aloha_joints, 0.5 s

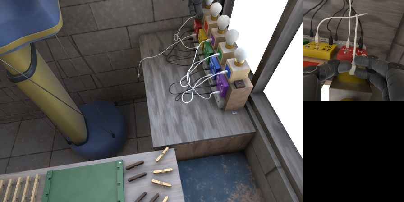R joints 91 23 -111 84 -67 -4 70, 874 -106 994, 12 -2 -99, 16 99 0, 4, tips 0 -15 159, 15 11 158, -15 13 160. Torso joints 908. Camera 296 -1047 1683, 14 57 -81, 93 -36 -10
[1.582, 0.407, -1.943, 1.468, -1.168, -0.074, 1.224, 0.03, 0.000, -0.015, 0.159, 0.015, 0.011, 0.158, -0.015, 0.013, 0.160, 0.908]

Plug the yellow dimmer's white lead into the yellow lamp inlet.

[1.582, 0.407, -1.943, 1.470, -1.168, -0.076, 1.225, 0.22, 0.000, -0.028, 0.159, 0.015, 0.026, 0.160, -0.015, 0.026, 0.160, 0.908]
